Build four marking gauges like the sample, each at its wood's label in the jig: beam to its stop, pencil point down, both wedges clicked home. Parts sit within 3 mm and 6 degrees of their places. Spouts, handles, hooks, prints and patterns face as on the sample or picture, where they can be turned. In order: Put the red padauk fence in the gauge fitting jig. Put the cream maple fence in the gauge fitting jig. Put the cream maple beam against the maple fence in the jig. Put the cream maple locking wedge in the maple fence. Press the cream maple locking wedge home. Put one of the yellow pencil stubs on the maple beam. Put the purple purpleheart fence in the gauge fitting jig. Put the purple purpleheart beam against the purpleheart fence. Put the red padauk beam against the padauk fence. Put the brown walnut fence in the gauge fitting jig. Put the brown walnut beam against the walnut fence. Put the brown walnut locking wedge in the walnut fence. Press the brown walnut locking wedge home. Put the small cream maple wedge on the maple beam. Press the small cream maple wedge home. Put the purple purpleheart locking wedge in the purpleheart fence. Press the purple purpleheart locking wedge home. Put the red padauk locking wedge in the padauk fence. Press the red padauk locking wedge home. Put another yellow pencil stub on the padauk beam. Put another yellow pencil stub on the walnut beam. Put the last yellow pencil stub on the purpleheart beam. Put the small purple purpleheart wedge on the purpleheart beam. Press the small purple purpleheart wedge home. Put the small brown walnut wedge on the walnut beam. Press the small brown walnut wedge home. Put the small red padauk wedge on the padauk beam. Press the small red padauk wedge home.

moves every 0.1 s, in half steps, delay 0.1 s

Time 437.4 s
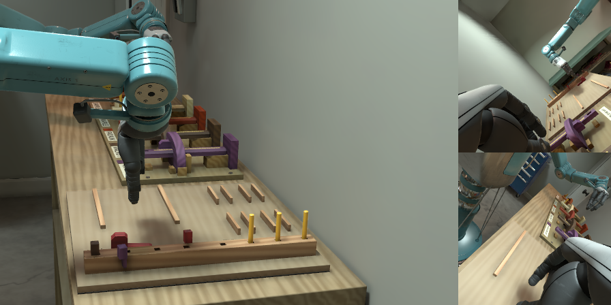C516 R471579474500600502479498598014t515526625i515568625m506543574e411523439 L468559608520585451468553578005t516463625i521444625m504443625e391556675

R494524455498502501500
R496520476
hold
hold
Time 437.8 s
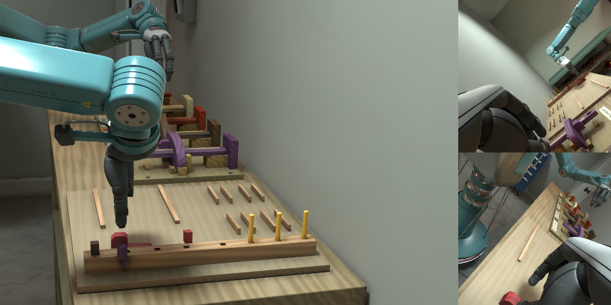C516 R470583465499600502480498598014t515526625i515568625m506543574e410523439 L468559608520585451468553578005t516463625i521444625m504443625e391556675

hold
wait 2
R503500501
hold
hold
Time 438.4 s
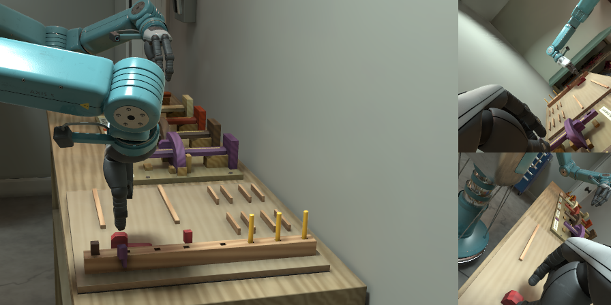C516 R470583465499600501480499598014t515526625i515568625m506543574e410523439 L468559608520585451468553579005t516463625i521444625m504443625e391556675

hold
R498506501502500499500
R498514501
R499526498
